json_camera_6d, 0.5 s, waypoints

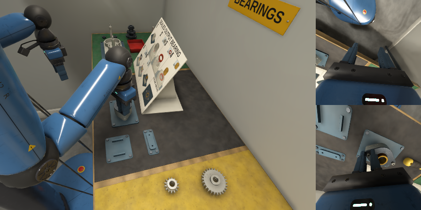R -134 20 632, -9 70 71, -75 -51 41, 16. L -422 -139 700, -9 70 71, -64 -58 49, 60. Base. Camera 537, 9 -70 -71
{"right": {"position": [-0.134, 0.020, 0.632], "rotation": [-0.653, 0.501, -0.567, -0.752, -0.515, 0.411], "gripper": 0.016}, "left": {"position": [-0.422, -0.139, 0.700], "rotation": [-0.760, 0.416, -0.499, -0.644, -0.585, 0.493], "gripper": 0.060}, "base": [0.000, 0.000, 0.000]}

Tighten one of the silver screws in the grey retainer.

{"right": {"position": [-0.133, 0.019, 0.632], "rotation": [0.446, 0.668, -0.596, -0.891, 0.265, -0.369], "gripper": 0.016}, "left": {"position": [-0.422, -0.139, 0.700], "rotation": [-0.760, 0.416, -0.499, -0.644, -0.585, 0.493], "gripper": 0.060}, "base": [0.000, 0.000, 0.000]}
